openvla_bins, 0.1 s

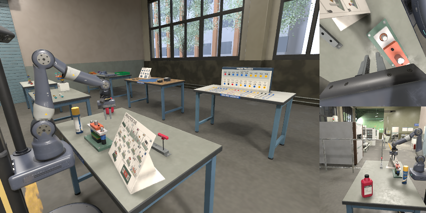R -349 73 1155, 4 96 29, -94 13 -32, 20. Base. Camera 580, -4 -96 -29

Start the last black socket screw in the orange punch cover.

145 129 131 127 115 125 46 128 128 128
